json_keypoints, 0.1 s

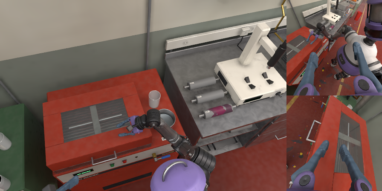R 467 -274 247, 69 40 -61, 65 -70 29, 32. L 356 78 592, -37 -80 -47, -90 18 40, 100. Camera 144 120 1314, 25 -50 -83, -88 -47 2
{"right": {"points": [384.6, -321.4, 320.1, 450.5, -255.9, 239.9, 484.3, -292.0, 254.9]}, "left": {"points": [400.1, 174.1, 648.2, 302.2, 88.3, 615.6, 410.3, 67.1, 567.8]}}

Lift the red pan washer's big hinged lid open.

{"right": {"points": [387.4, -269.1, 306.2, 451.9, -202.5, 225.8, 486.6, -237.7, 241.0]}, "left": {"points": [400.0, 174.3, 648.2, 302.2, 88.4, 615.7, 410.2, 67.3, 567.9]}}
